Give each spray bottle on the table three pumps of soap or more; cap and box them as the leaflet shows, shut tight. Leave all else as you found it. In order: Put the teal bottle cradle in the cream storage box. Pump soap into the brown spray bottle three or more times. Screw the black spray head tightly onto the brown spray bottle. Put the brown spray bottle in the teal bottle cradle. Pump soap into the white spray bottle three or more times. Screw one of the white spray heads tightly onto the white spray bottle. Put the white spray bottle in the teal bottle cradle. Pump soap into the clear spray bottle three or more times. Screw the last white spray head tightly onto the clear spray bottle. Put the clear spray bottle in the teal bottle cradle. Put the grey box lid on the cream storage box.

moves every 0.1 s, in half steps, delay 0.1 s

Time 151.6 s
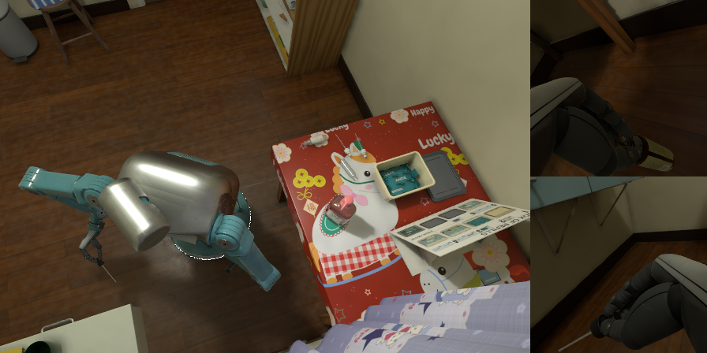C567 R322888309538557427411500454004t515536624i522554626m503555625e290804370 L493950308492600503405491530012t516470624i521444626m504442624e510848287

R500488500e502488508 L500490498e500490502
R500476498e503476516 L499478496e499476504
R498464500e506466519 L500466498e500462508
R498456500e507456523 L500456498e502454510
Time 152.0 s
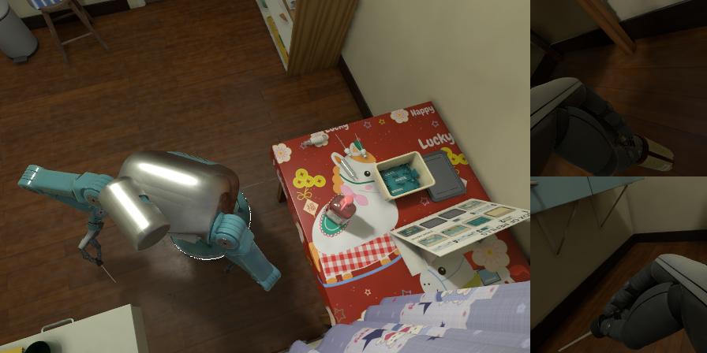C567 R322886309538557427411500454004t515536624i522554626m503555625e291802371 L493948307492600503405492530012t516470624i521444626m504442624e510846287

R500446500e505450525 L500448498e506448509
R500444500498500500500e505450525 L500446498e506448509
R500450500e507454521 L500452500498500500500e502452510
R500456500e506458517 L500456500e500454510
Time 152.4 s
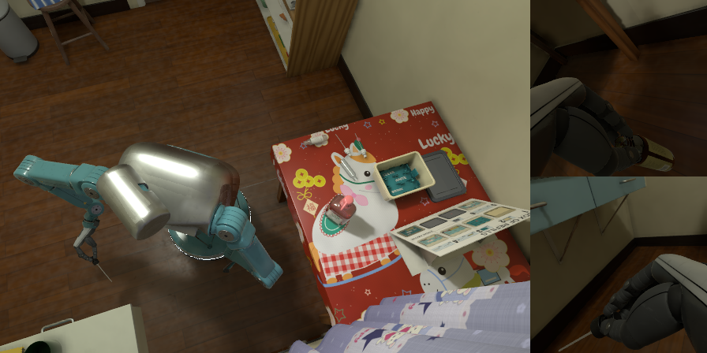C567 R321875309538557427411499454004t515536624i522554626m503555625e292792377 L493937307492600503405492530012t516470624i521444626m504442624e511835289

R500458500e506460517 L500458500e500454510
R500456500e506458517 L500456500e502452510
R500456500e506458517 L500456500e502452510
R500456500e506458517 L500456500e502452510
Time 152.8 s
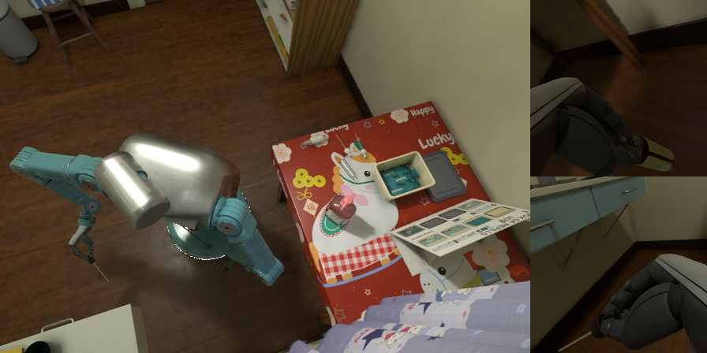C567 R321865309538556426411499454004t515536624i522554626m503555625e293783380 L493928307492600502405492530012t516470624i521444626m504442624e511825291

R500458500e506458517 L500456500e500454508
R500460500e505462515 L500458502e498456509
R500462500e505462515 L500460502e498456511
R500458500e505460515 L500458500502500500500e500454510
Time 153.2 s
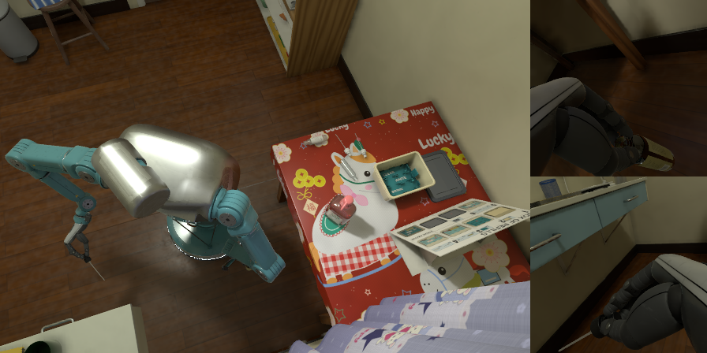C567 R321856309538556426411499454004t515536624i522554626m503555625e295774384 L493918307492600502405492530012t516470624i521444626m504442624e512815293

R500458500502500500500e505460515 L500458500e500454510
R500458502e505460515 L500458502e500454510
R500458500e505462515 L500458502e500454510
R500462500e507464515 L500460502e498456511
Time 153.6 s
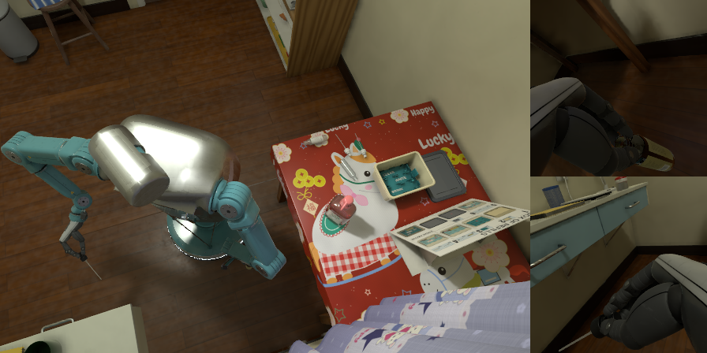C567 R321847309538557427411500454004t515536624i522554626m503555625e296766387 L493910307492600503405492530012t516470624i521444626m504442624e512805295

R500470500e509472514 L500468502e495460513
R500480500e508480510 L500478502502500500500t500493499e492470512
R500492502502500500500t499513496i499491497m501493497e506492507 L500490502
R500498500
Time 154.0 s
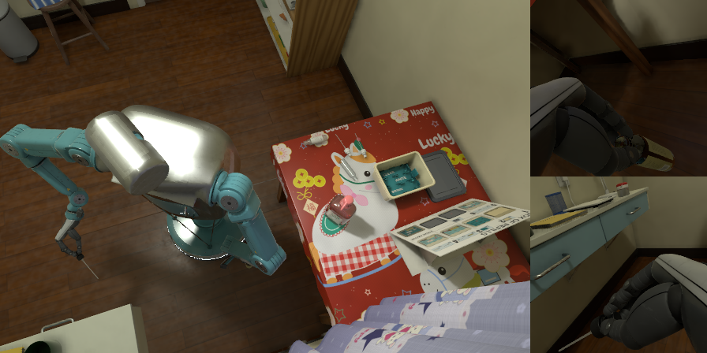C567 R321841309538557427411500454004t515536624i522554626m503555625e298760390 L493903308492600503405492530012t516470624i521444626m504442624e511797298

hold
hold
hold
hold
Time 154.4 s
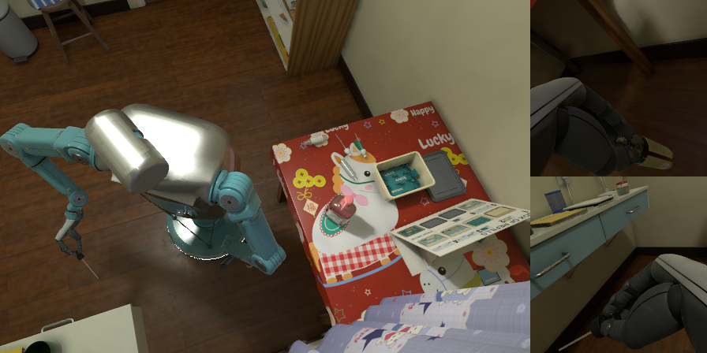C567 R322841309538558428411500454004t515535624i522554626m504555625e298760390 L493903308492600504405491530012t515470624i521444626m504442624e511797298

R512464499489492498500 L489480496496484501500
R524430499478482494500 L478460494495468503500
R529412494476478493500 L474452493495462503500
R528410488478476492500t500515495i498491496 L474452491495462503500
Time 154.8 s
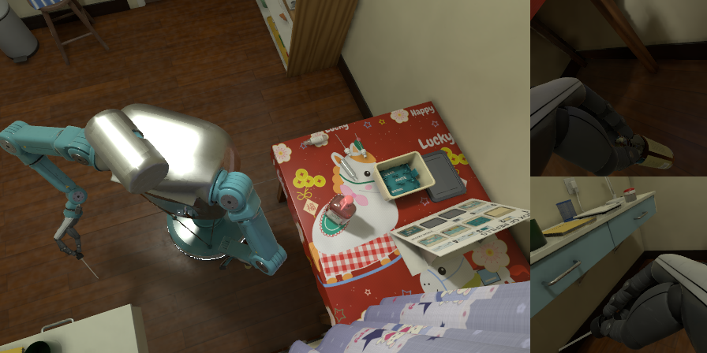C567 R324834309543552426414498449004t515535624i522554626m504555625e297756391 L491899307491600501402491519012t515470624i521444626m504442624e512795297

R525410482484474493500t501517494i498490496m501492496 L474452491495460505500
R524410478490474494500t501519493i499489495 L474454491495460505500
R533412481501474494500 L475454489495462505500
R538420488507476496500m501491496 L475454487495462505500
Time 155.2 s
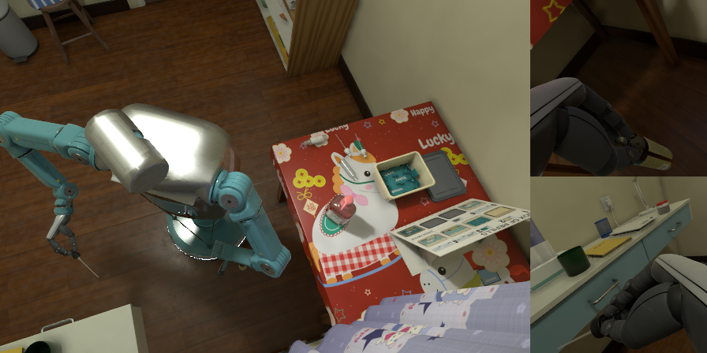C567 R330814306558541430424495435004t514536624i521554626m504556625e296744393 L485889305489599494401488491012t515470624i521444626m504442624e515792295

R526450496508484498500 L477454487497462505500
R510480500 L475454487497462507500
L475454487497462507500
L476456485497462507500
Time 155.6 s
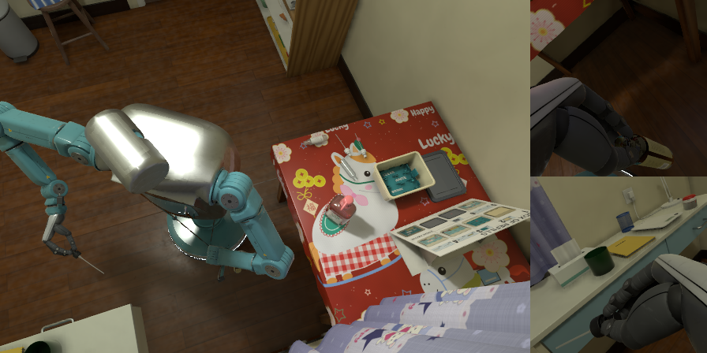C567 R336803305567543439432500426004t514536624i522553625m505556626e296734395 L480879302487598487408483465012t515470624i521444626m504442624e518789293

L478456484499462506500
L478454482499460506500
Rt502518493i498490496m500491495 L478454482499460506500
L478456482499462506500
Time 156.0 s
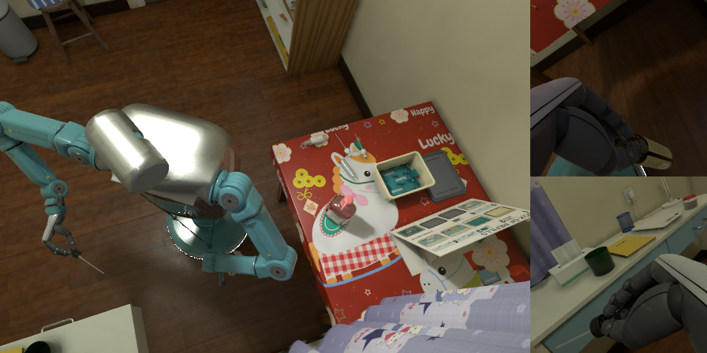C567 R336803305567543439432500426004t514536624i522553625m505556626e296734395 L475869299487598482422479441012t515470624i521444626m504442624e521785292

L478456482499462506500
L479456480501462506500
L479456478502462508500
Rt502512496i499492497m501492496 L477456478502462508500
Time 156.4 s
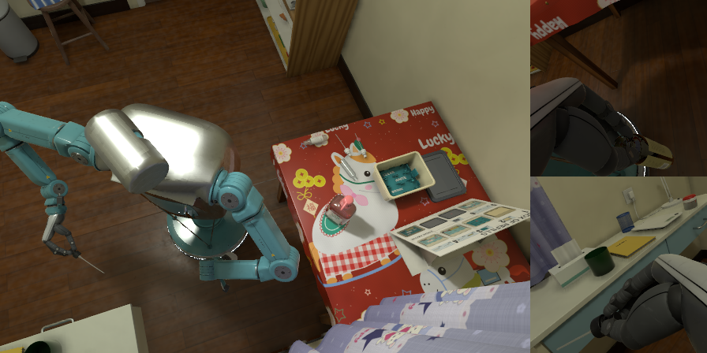C567 R336803305567543439432500426004t515536624i522554626m504556625e296734395 L471859295488597478443476421012t515470624i521444626m504442624e524782290

L479454480502462508500
L479454480502462508500
L479456478501462506500
L479456478503462505500
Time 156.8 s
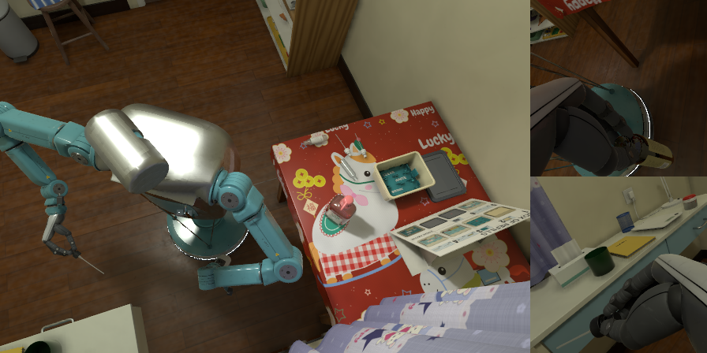C567 R336803305567543439432500426004t515535624i522554626m505556625e296734395 L466850291489597476469474409012t515470624i521444626m504442624e526778289

L479456478504462507500
L479456478504462507500
L479454480503462505500
L479454480505460505500
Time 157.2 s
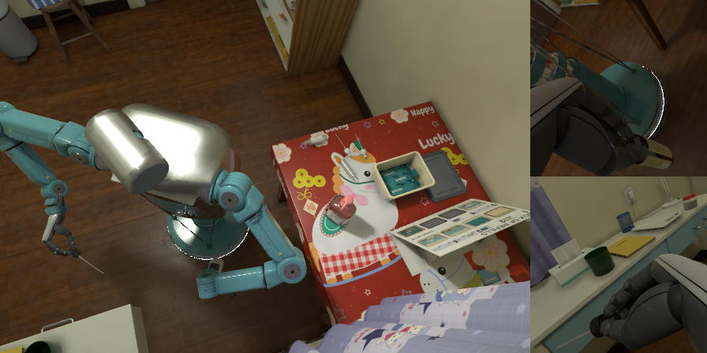C567 R336803305567543439432499426004t515535624i522554626m505556625e296734395 L462840286492597475497475403012t515470624i521444626m504442624e528775289

L479454478506460507500
L479456478506462507500
L477456480505462505500
L477454480505462503500
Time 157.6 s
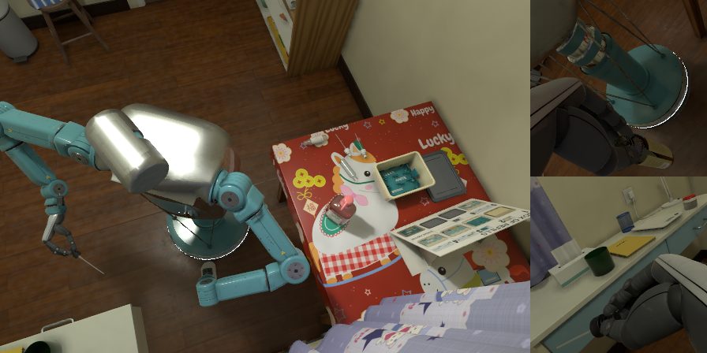C567 R336803305567543439432499426004t515535624i522554626m505556625e296734395 L457831281495597477525479406012t515470624i521444626m504442624e529772288

L477454480505462505500
L477454480507462505500
L478454482507462503500
L476452483507462503500
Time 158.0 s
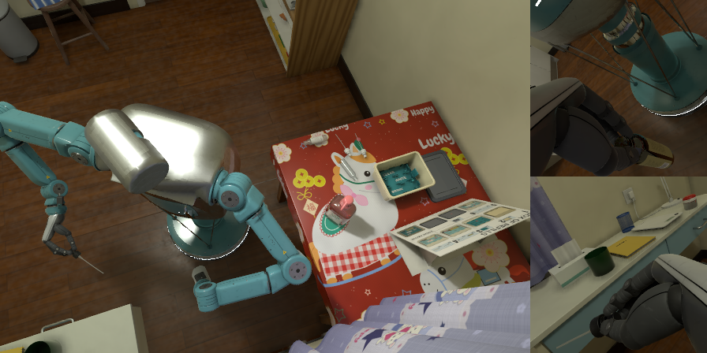C567 R336803305567543439432499426004t515535624i522554626m505556625e296734395 L453821278498598480551484416012t515470624i521444626m504442624e529770286

L476452485507462503500
L475452487509462502500
Rt503513496m500492496 L475452487508462500500
L475452487508462500500e492484483
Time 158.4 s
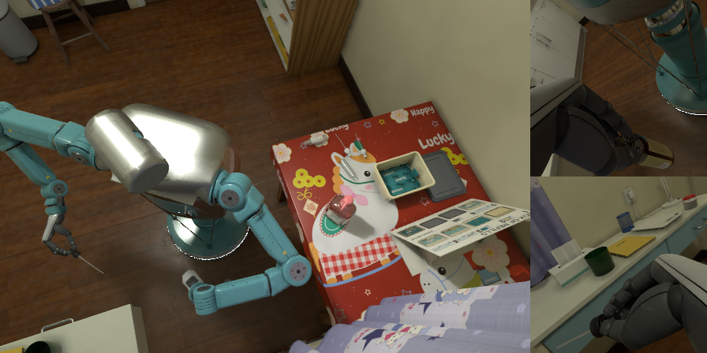C567 R336803305567543439432499426004t515535624i522554626m505556625e296734395 L448811275502599485573489433012t515470624i521444626m504442624e528768284

L475452489508462498500
L474452491510462498500
L472450494510462498500
L474454495508464498500
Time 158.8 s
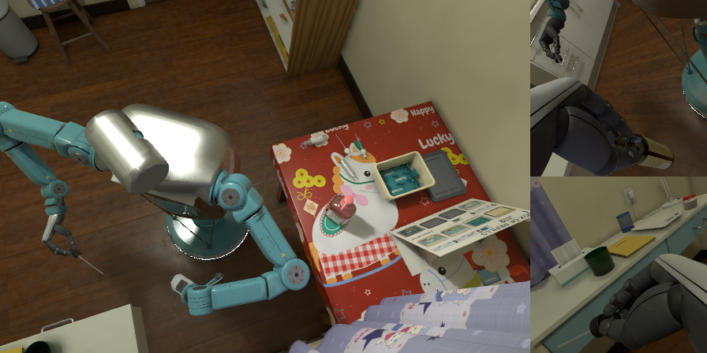C567 R336803305567543439432499426004t517535624i522554626m505555625e296734395 L442801272506600492589491455012t515470624i521444626m504442624e526766281

L483470498504478499500
L494490499502492500500
L500500500
Lt500492498m500501500
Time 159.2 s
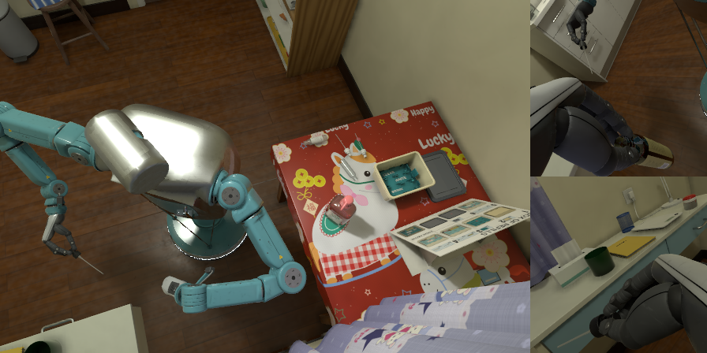C567 R336803305567543439432499426004t517535624i522554626m505555625e296734395 L439794272508600497595492470012t515470624i521444626m504442624e523764278

hold
Rt500514496i499492497
hold
hold
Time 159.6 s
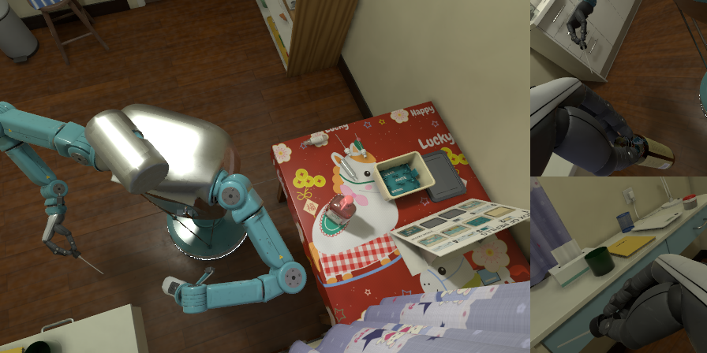C567 R336803305567543439432499426004t517535624i522554626m505555625e296734395 L439794272508600498595492470012t515469624i521444626m504442625e523764278

L502500500
hold
hold
hold
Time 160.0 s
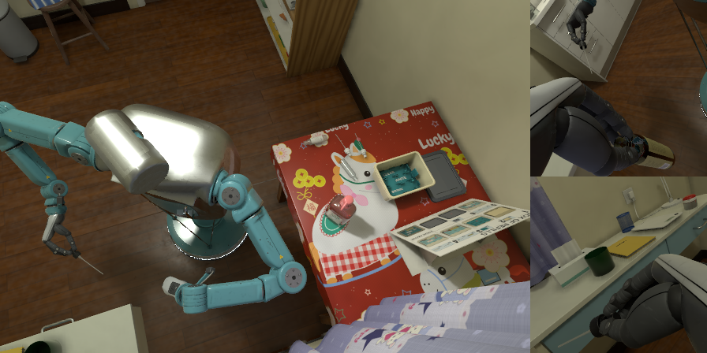C567 R336803305567543439432499426004t516535624i522554626m504555625e296734395 L439794272508600498595492470012t515469624i521444626m504442625e524764278

hold
hold
hold
hold
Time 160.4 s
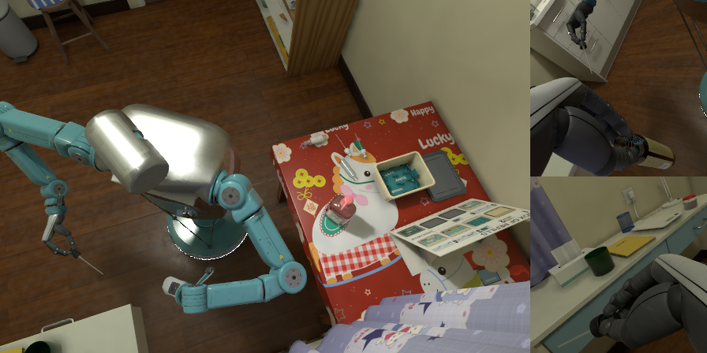C567 R336803305567543439432499426004t516535624i522554626m504555625e296734395 L439794272508600498595492470012t515469624i521444626m504442625e524764278

hold
hold
hold
hold
